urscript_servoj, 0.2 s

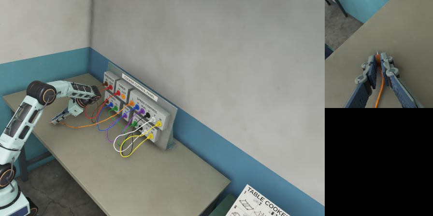R joints -22 43 -11 78 39 94 -142, 438 270 25, -57 42 -71, 59 81 1, 11. Torso joints 150. Base. Camera -176 -845 1072, 68 47 -57, 66 -72 20
servoj([-0.3813, 0.7444, -0.1919, 1.3585, 0.6851, 1.6475, -2.4735])
rq_move(235)
set_torso([0.150])
set_base([0.000, 0.000, 0.0000])

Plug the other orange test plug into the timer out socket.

servoj([-0.3810, 0.7416, -0.1916, 1.3571, 0.6846, 1.6505, -2.4710])
rq_move(255)
set_base([0.000, 0.000, -0.0001])
